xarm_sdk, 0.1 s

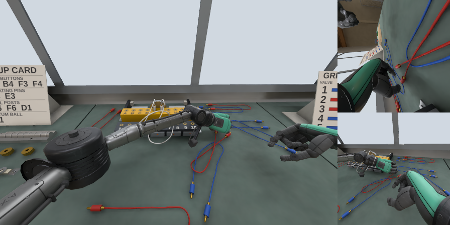R 398 -334 142, 0 66 -75, 100 1 0, 18, tips 15 24 124, 15 69 126, 6 44 74, -10 40 66, -22 39 59. L 605 -261 40, 67 -32 -67, 43 90 0, 17, tips 15 -24 124, 15 -69 126, 6 -43 74, -10 -40 66, -22 -39 59. Base. Camera 192 -4 428, 81 -4 -58, -4 -100 1
right.set_servo_cartesian([398.1, -334.1, 141.9, 179.6, -41.6, 90.6])
right.set_gripper_position(157)
right.move_thumb(14.8, 23.8, 124.2)
right.move_index(15.3, 69.5, 125.5)
right.move_middle(6.4, 43.5, 73.9)
right.move_ring(-9.7, 40.4, 66.0)
right.move_little(-21.5, 38.8, 59.4)
left.set_servo_cartesian([605.5, -261.4, 39.5, 179.9, 47.9, 154.8])
left.set_gripper_position(151)
left.move_thumb(15.3, -24.2, 124.3)
left.move_index(15.2, -69.2, 125.7)
left.move_middle(6.0, -43.2, 73.9)
left.move_ring(-9.5, -40.4, 66.1)
left.move_little(-21.7, -39.2, 59.1)
base.move(0.0, 0.0, 0.0)

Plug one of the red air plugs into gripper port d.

right.set_servo_cartesian([397.7, -334.0, 142.0, 179.6, -41.7, 90.6])
right.set_gripper_position(155)
right.move_thumb(14.9, 23.1, 124.1)
right.move_index(15.3, 69.9, 125.6)
right.move_middle(6.3, 43.6, 74.1)
right.move_ring(-9.7, 40.4, 65.6)
right.move_little(-20.9, 39.5, 58.6)
left.set_servo_cartesian([607.7, -261.2, 18.9, 180.0, 48.0, 154.8])
left.move_thumb(15.4, -24.1, 124.2)
left.move_index(15.0, -69.4, 125.7)
left.move_middle(5.8, -43.4, 73.6)
left.move_ring(-9.6, -39.9, 65.6)
left.move_little(-21.5, -39.2, 59.1)
base.move(0.0, 0.1, 0.0)
